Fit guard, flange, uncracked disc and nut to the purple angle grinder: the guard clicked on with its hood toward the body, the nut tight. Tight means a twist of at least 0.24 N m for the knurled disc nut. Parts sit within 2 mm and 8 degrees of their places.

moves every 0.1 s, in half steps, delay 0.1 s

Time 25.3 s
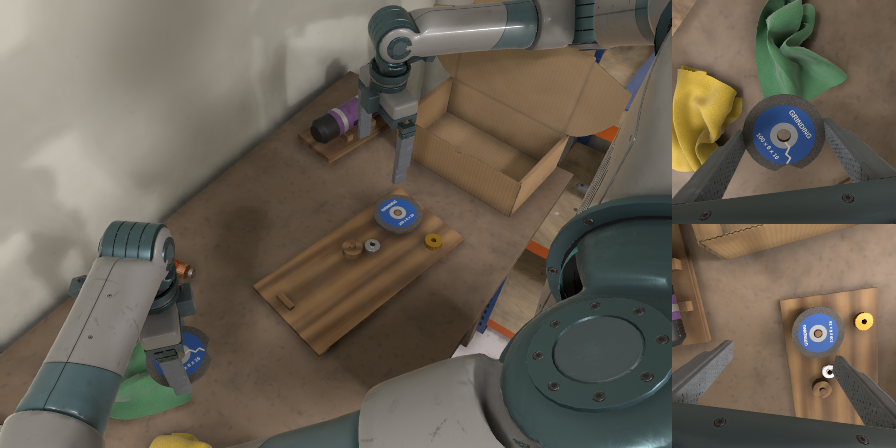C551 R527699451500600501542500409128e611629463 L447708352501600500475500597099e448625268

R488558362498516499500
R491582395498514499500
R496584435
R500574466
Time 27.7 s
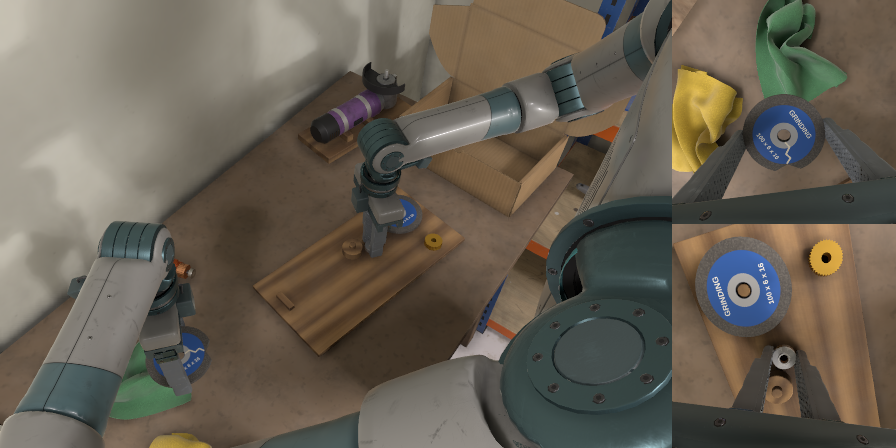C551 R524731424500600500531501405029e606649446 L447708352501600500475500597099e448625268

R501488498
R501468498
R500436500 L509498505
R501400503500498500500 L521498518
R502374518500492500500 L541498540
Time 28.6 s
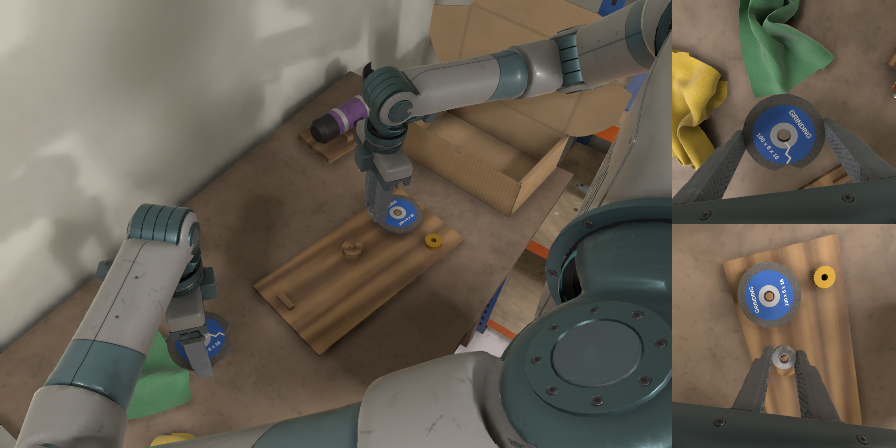C551 R525706430499600501537501407029e607640456 L456709361501600500475500597099e450628277

R518474664500474500500 L614502613501500503500e541526623
R517488670500474500500 L614500615
R517492672502474501500 L614500613
R517494672502474501500 L614500613
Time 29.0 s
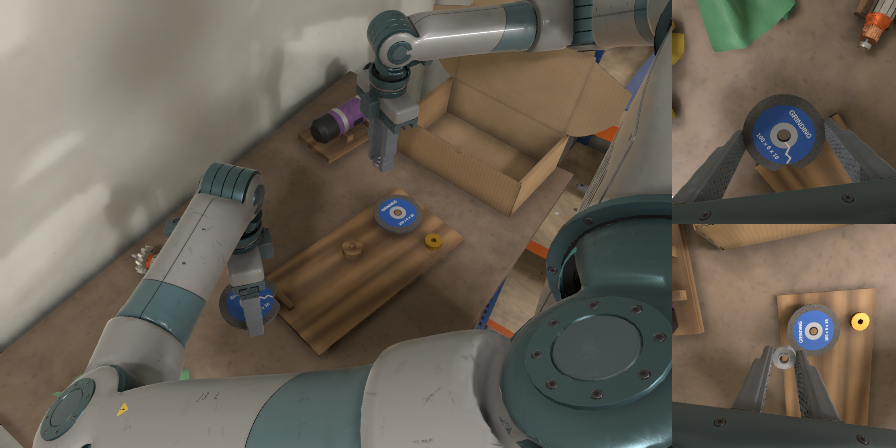C551 R527700455500600499551500414029e612627465 L474709380500600500474500597099e457633296

R517494670502474501500 L614502613e574514626
R519496671502474501500 L614502613e578506626
R519496671502474501500 L614502613e584500626
R519496673502472501500 L612508613e595500621
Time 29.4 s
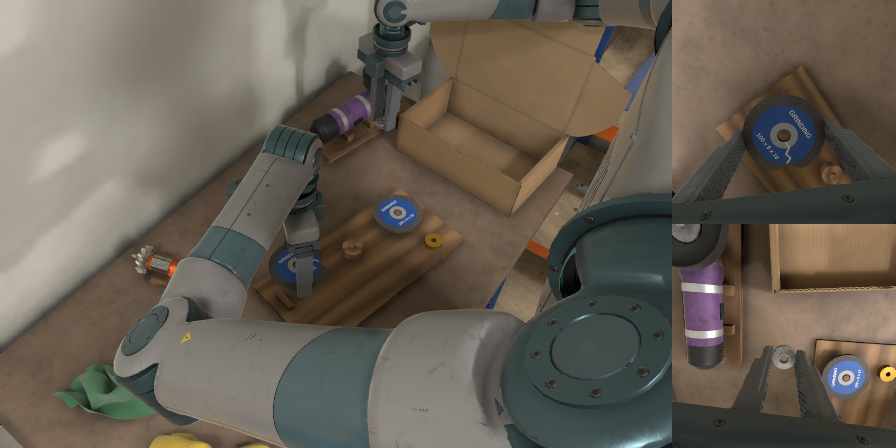C551 R530700484500600499563499422029e613619469 L492710399500600500475500597099e468636317

R517496670502472501500 L610524608e605500615
R517496666502476501500 L593542591e602504594
R517498655504482501500 L568558565e590508569
R513502628504488501500 L540562538e568512541
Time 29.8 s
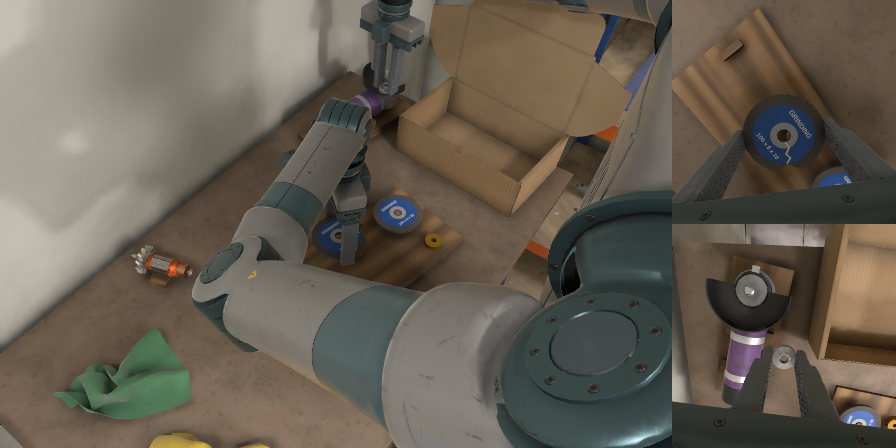C551 R533700512500600498574499433029e606615472 L510714417500600499475501597099e485636336

R509506593504492499500 L518556515e546512521
R506508555 L506540502
R504506525 L501520498
hold
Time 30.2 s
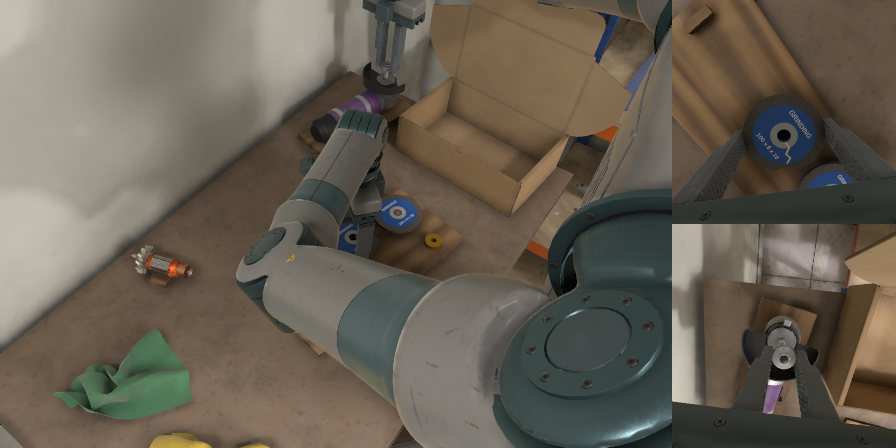C551 R535701531499600499578500437029e595614472 L515724422500600500475500597099e493638341

hold
hold
hold
hold
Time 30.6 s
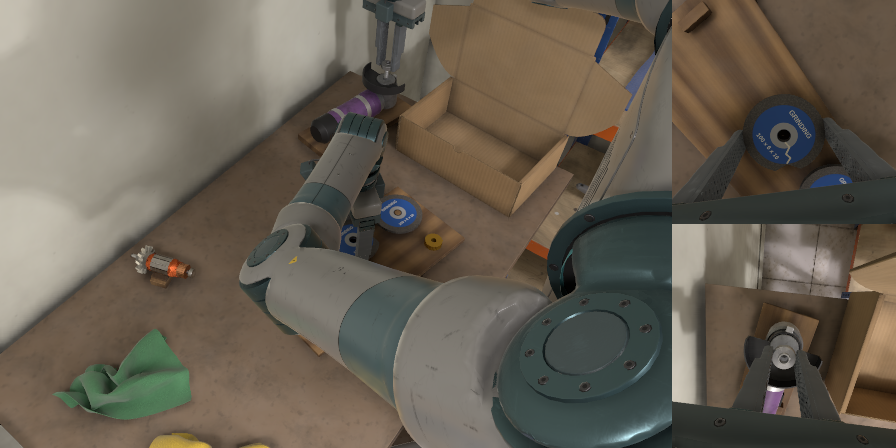C551 R535702532500600500578500437029e593614472 L515725422500600500475500597099e494638341

hold
R499494496 L499496496
R498494495 L498496495
hold
hold
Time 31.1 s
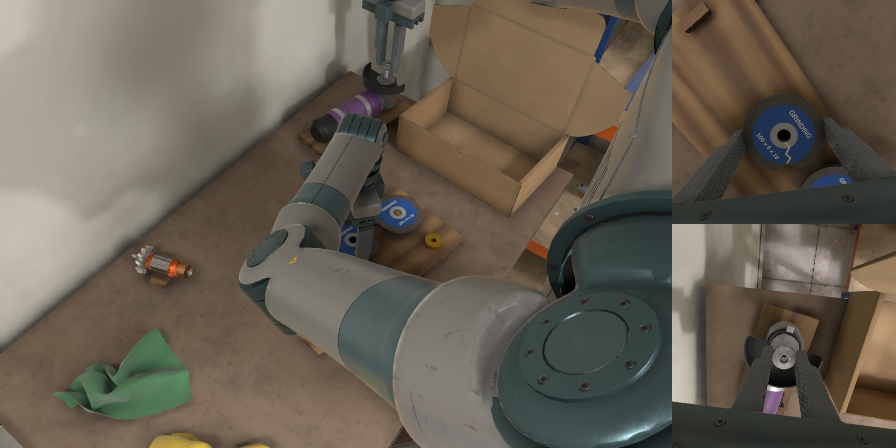C551 R535702532500600500578500437029e593614472 L515725422500600500475500597099e494639341

hold
R502504494 L501504496
R505512493 L504512495
R505520493 L504518495
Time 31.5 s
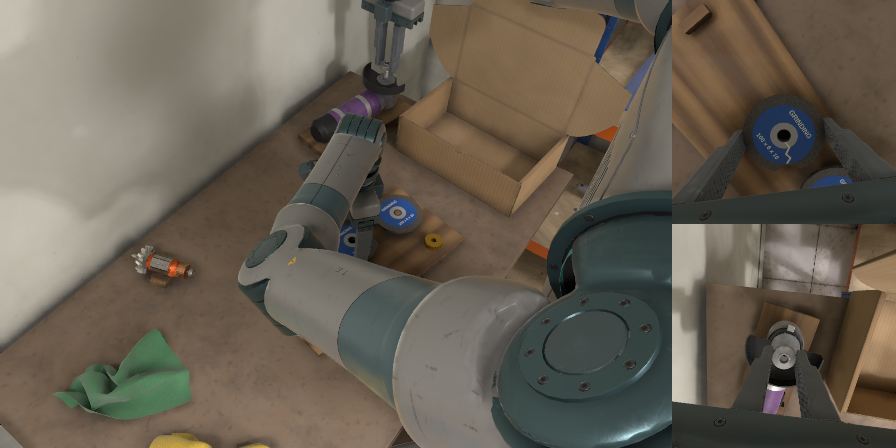C551 R535702532500600500578500437029e593614472 L515725422500600500475500597099e494639340

R504520495 L501518496
R501520496
R499520496
R499520496
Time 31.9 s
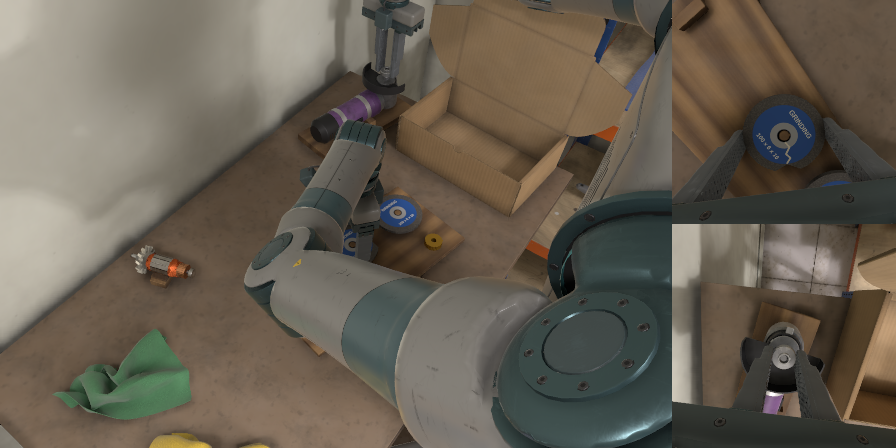C551 R535706532500600500578500437029e592616471 L515728421500600500475500597099e495640340

R502520494
hold
hold
hold
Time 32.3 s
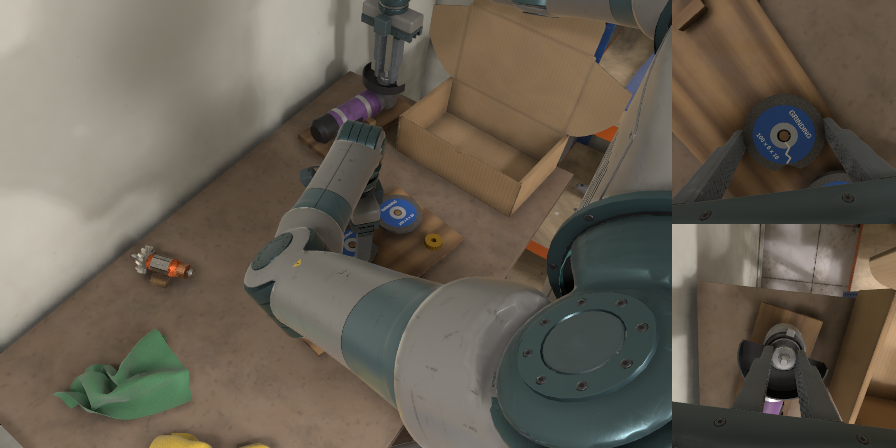C551 R535709532500600500578500437029e590617470 L515728421500600500475500597099e495640340

R502498494
hold
hold
R501498496500500500522 L501498496500500500529
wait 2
L501498498
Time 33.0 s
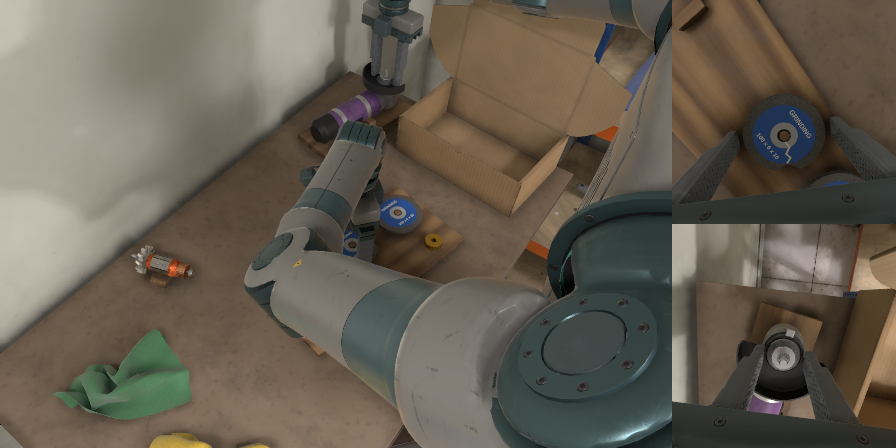C551 R535710532500600500578500437051e590617470 L515728421500600500475500597128e495640340

R500484494 L501490498
R501466492 L501474498
R502448475 L499446496
R506438447 L498416493e464474500
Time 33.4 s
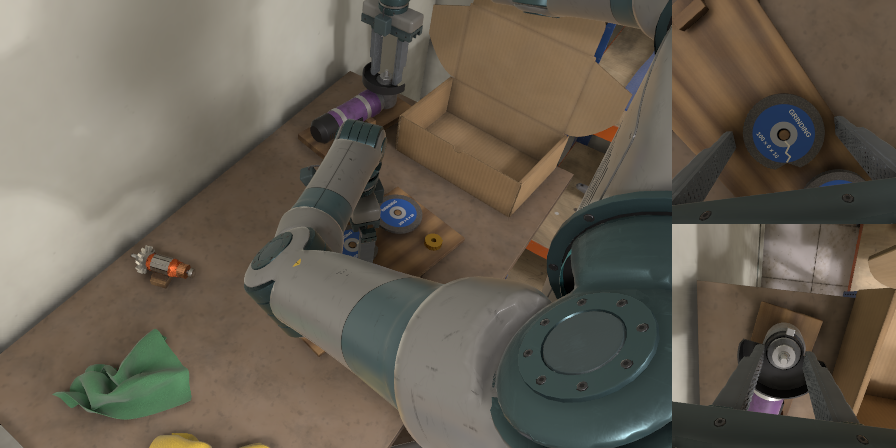C551 R535708532500600500578500437051e591617471 L515727421500600500475500597128e495639340

R507444405500496500500 L483398481e445470489
R510462367500494500500 L464398459e427472472
R511480340500490500500e594494500 L435416432e414480444
R510492325498488499500 L411444406e405488417
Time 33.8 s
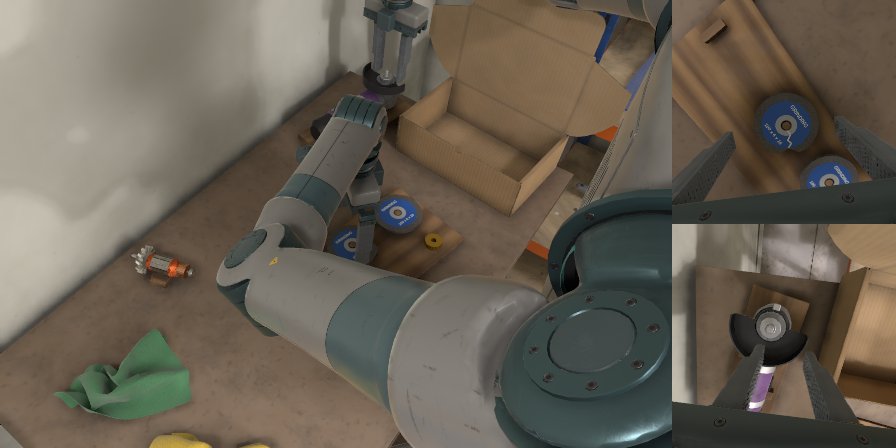C551 R536700517500600501579501439051e610615472 L512711418499600501475499597128e483635335

R509496321498486499500 L391468389e401492396
R510498319496486501500 L381482381
R512498319496486501500 L380486378
R514500320496486501500 L380486378
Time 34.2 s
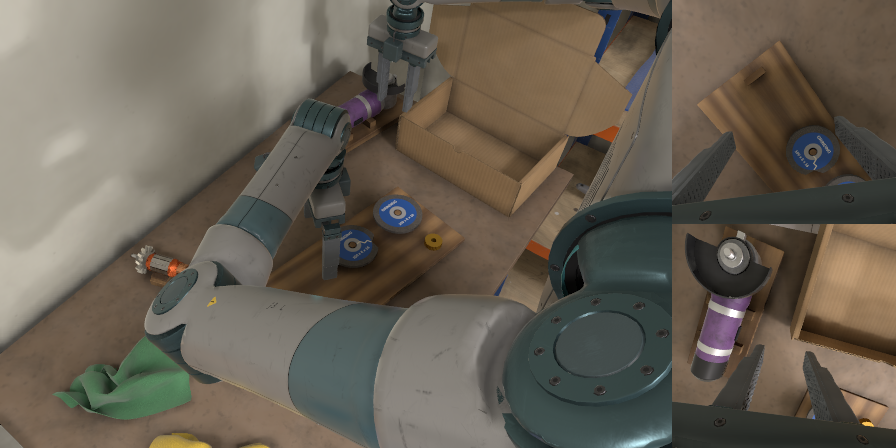C551 R537699492500600502583501444051e618614471 L497706404500600501475499597128e470634322

R513510322498486499500 L383488377e426480375
R512524326498488499500 L383488377e432472376
R509548344498488499500 L385488382e441468381
R507576375498490499500 L391488389e451470387
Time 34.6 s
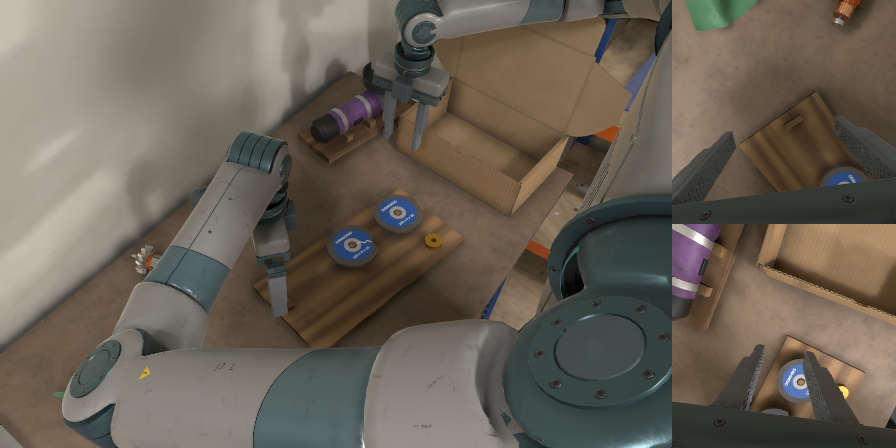C551 R539700464500600501587501451051e622617469 L477704384500600501475499597128e457632301

R505586415498492499500 L409490405e464474406
R503580450 L430492428
R504558478 L455494454
L477496475
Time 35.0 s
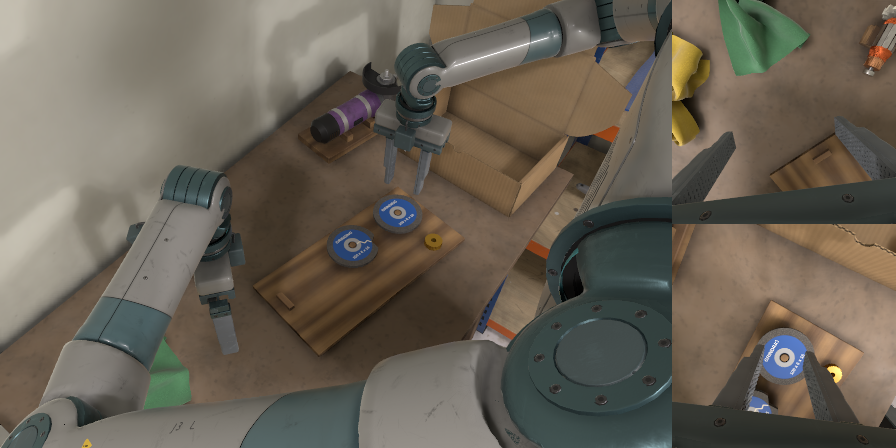C551 R539713447500600500589500455051e621627464 L461702368500600500475500597128e450628284

R501512496
hold
hold
hold
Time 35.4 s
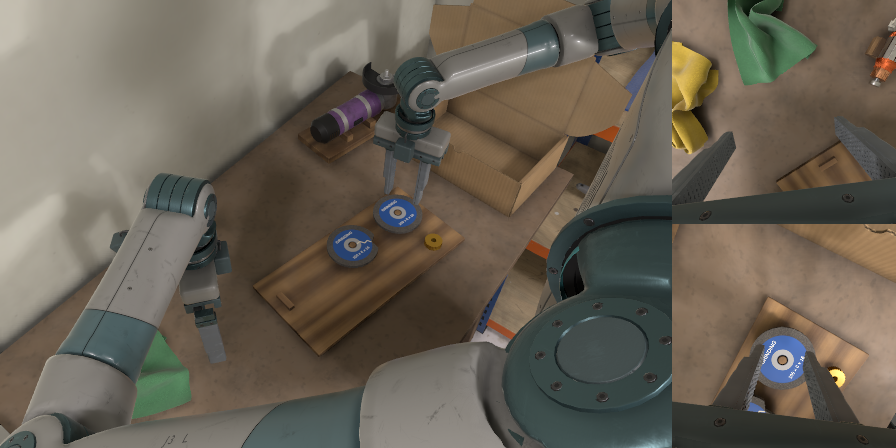C551 R539717446500600500589500455051e620628463 L458702365500600500475500597128e449627281

hold
hold
R503498499
hold
hold
R501498498
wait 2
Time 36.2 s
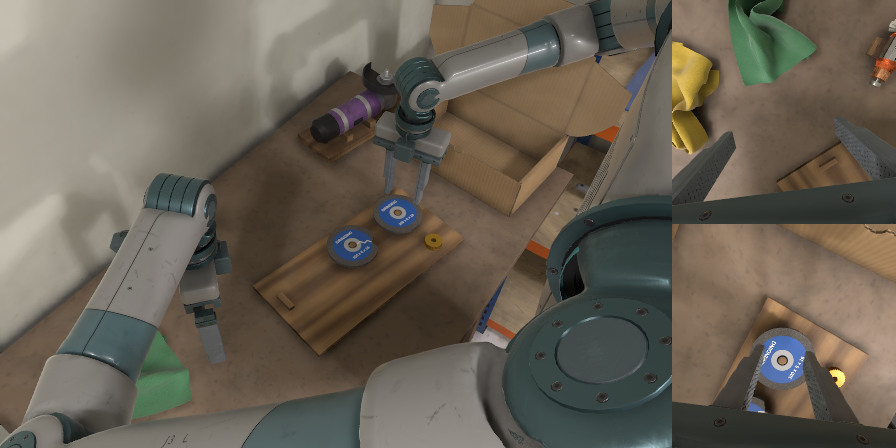C551 R540717446500600500589500455051e620628463 L458702365500600500475500597128e449627281

R501508498500500500540
R501516498500500500540
R501524498500500500540
R501526498500500500523
R501528498
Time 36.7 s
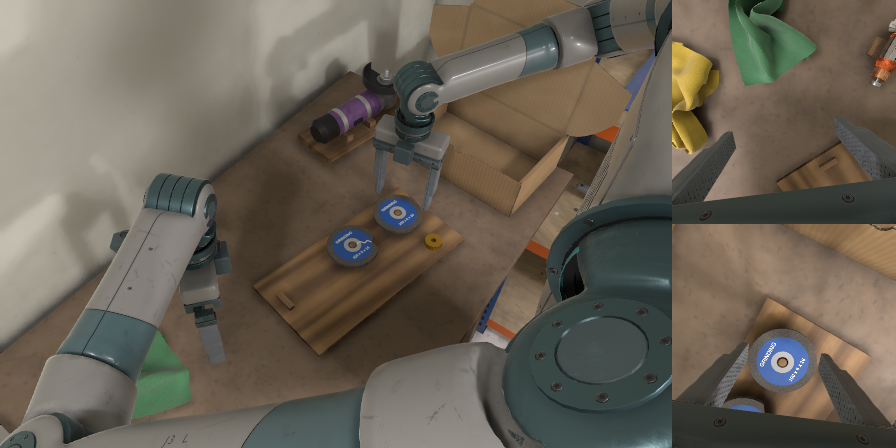C551 R540720446500600500589500455092e620629462 L458702365500600500475500597128e450627281

R501528498
R499530496
R501530496
R501522496
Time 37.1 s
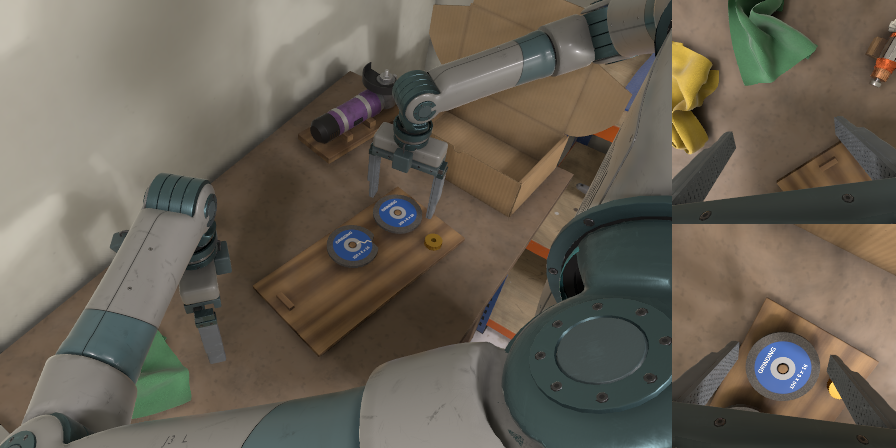C551 R540725447500600500589500455114e619631461 L458702365500600500475500597128e450627281

hold
hold
hold
hold
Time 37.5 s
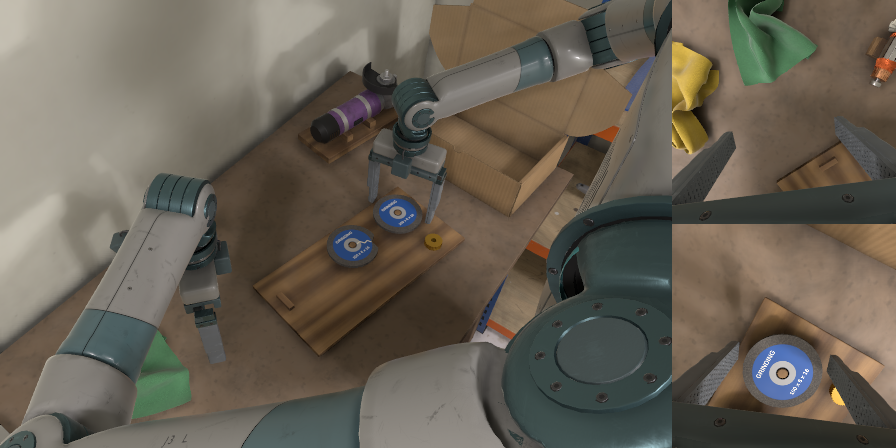C551 R540728446500600500589500455114e619633460 L458702365500600500475500597128e449627281

R501496498502500501460
R501496498502500501460
R501498498502500501460
R501498498500500500490
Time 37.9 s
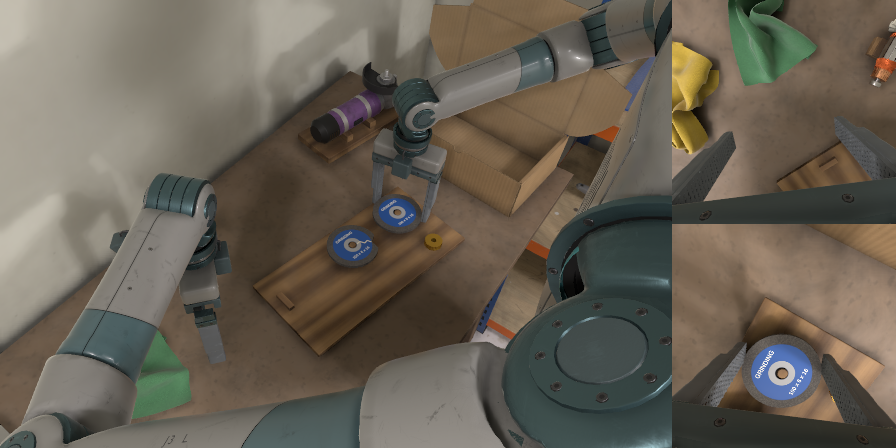C551 R540728446500600500589500455096e619633460 L458702365500600500475500597128e449627281

R501488498500500500490
R501472498500500500490
R500442500
R499410504500502500500
R500386519500506500500
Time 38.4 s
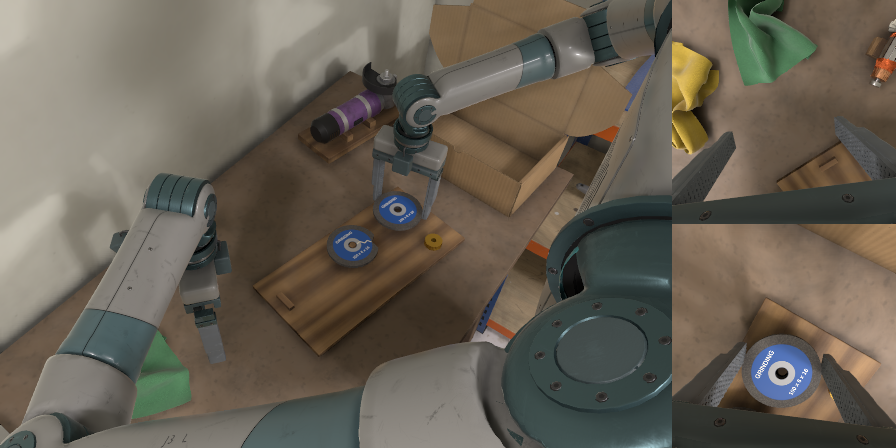C551 R540724447500600500589500455096e620631461 L458702365500600500475500597128e449627281

R498378546500510500500
R499392580500514500500
R499420614498516499500
R500452640498518499500
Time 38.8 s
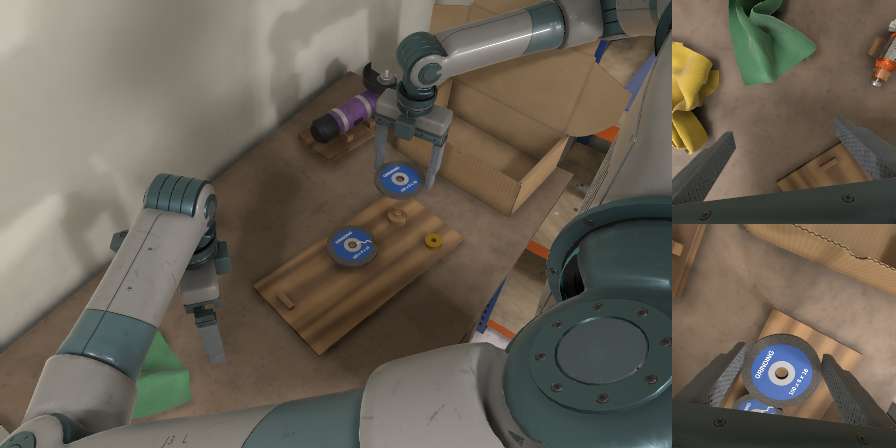C551 R539706453500600501587501451096e622622466 L458702365500600500475500597128e449627281

R498474654500520500500
R498488659502520501500
R498494659504520501500
R500496659504520501500
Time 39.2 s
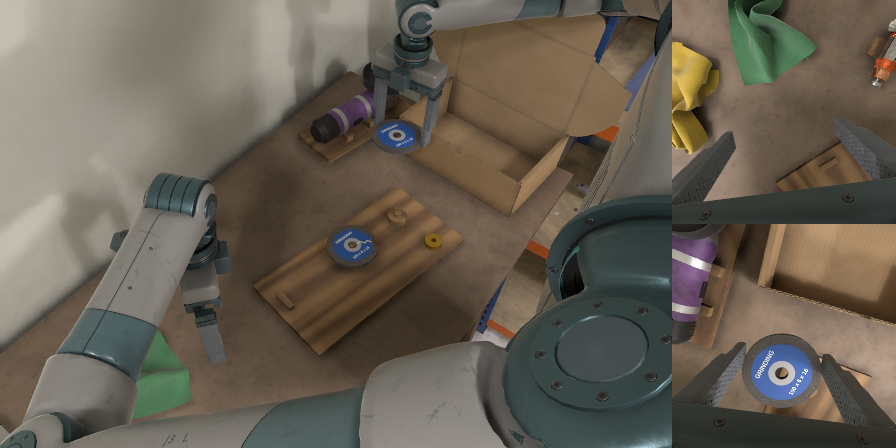C551 R539701477500600499581499442096e622615470 L458702365500600500475500597128e450627281

R500496659502520501500
R497496661502520501500
R497496661502520501500
R498498654504518501500
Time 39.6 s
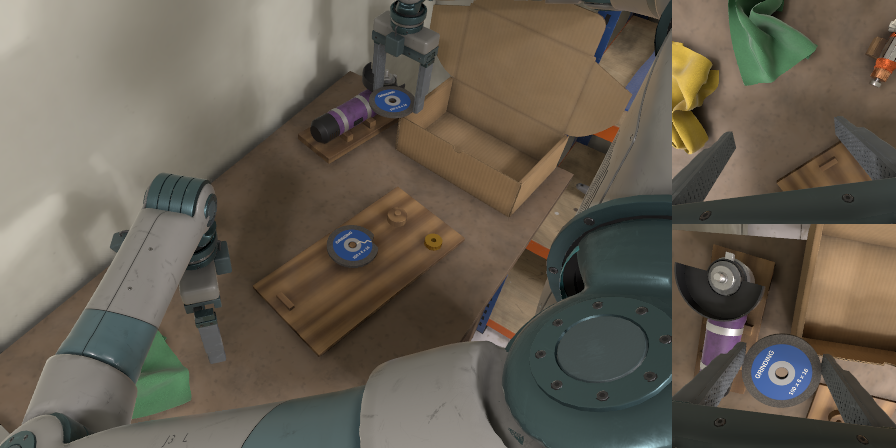C551 R539701504500600499574499433096e616614471 L458702365500600500475500597128e449627281

R499498644504514499500
R500502617504510499500
R500508583
R501510549
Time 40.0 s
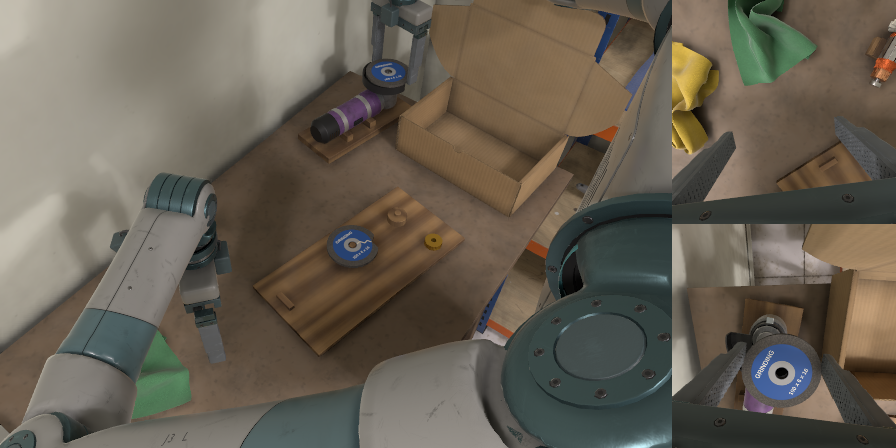C551 R538701529500600499568500427096e600614472 L458702365500600500475500597128e449627281

R500506523
hold
hold
hold
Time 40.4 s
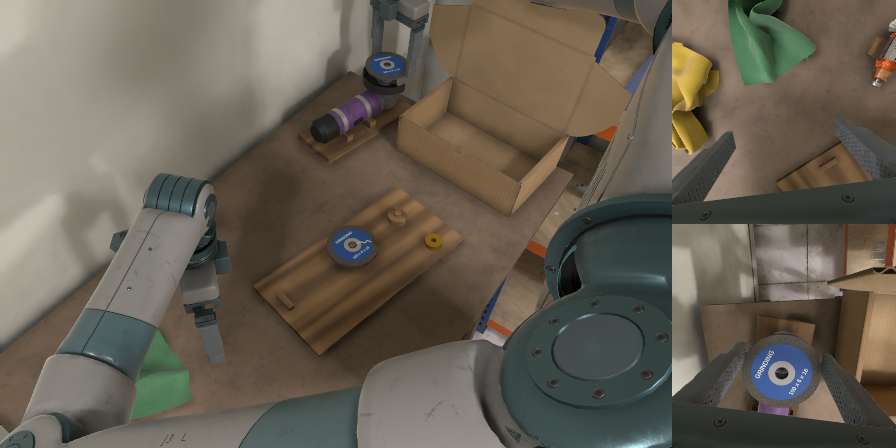C551 R538703535500600500567500426096e593614472 L458702365500600500475500597128e449627280

hold
R501508496500496500500
R501518496500494500500
R501524496
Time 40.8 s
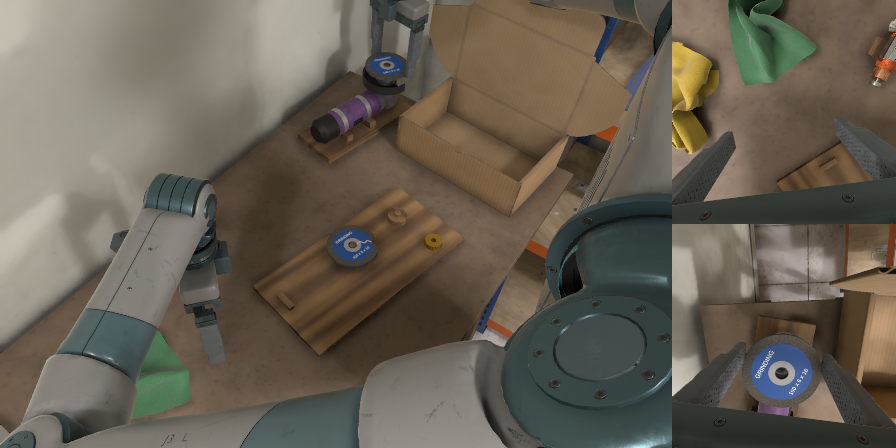C551 R538704535500600500568500427096e593614472 L458702365500600500475500597128e449627281

R501522496500496500500
R501518496
R501514496
R501508496
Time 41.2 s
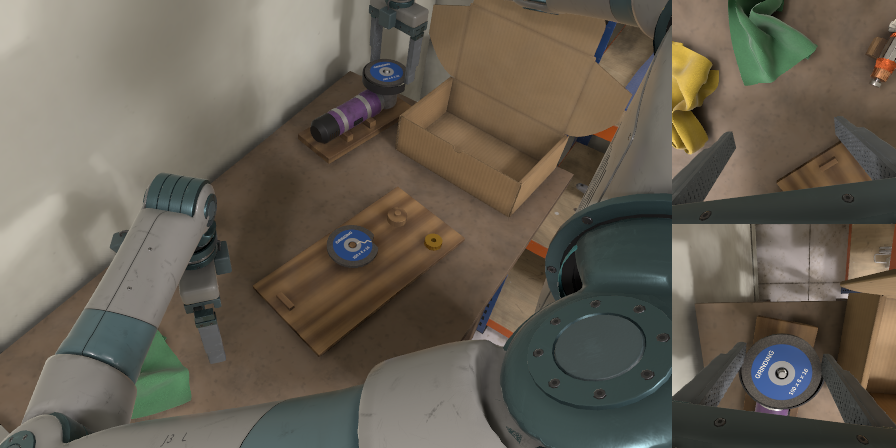C551 R538708535500600500570500428096e590616471 L458702365500600500475500597128e449627281

hold
hold
hold
R501498496500500500516
hold
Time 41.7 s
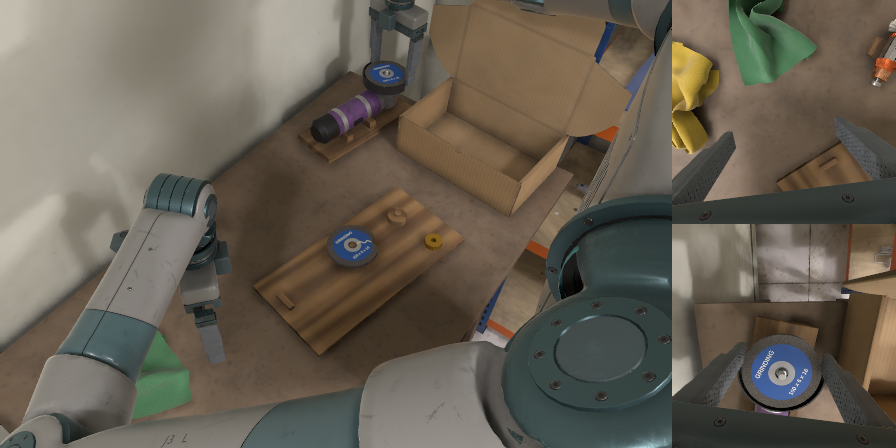C551 R538709535500600500570500428096e589616471 L458702365500600500475500597128e449627281

hold
hold
R502486494
R503468492
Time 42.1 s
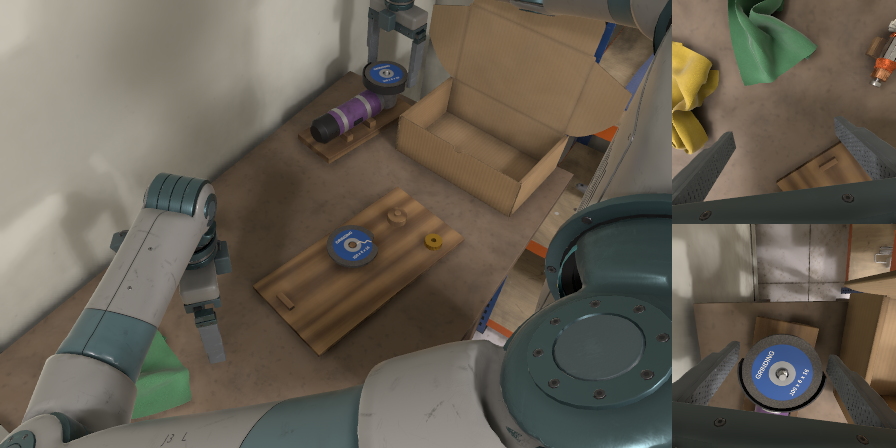C551 R538709536500600500570500428112e589616471 L458702365500600500475500597128e449627281

R504452476
R507444451
R513450416
R519466382e611490504
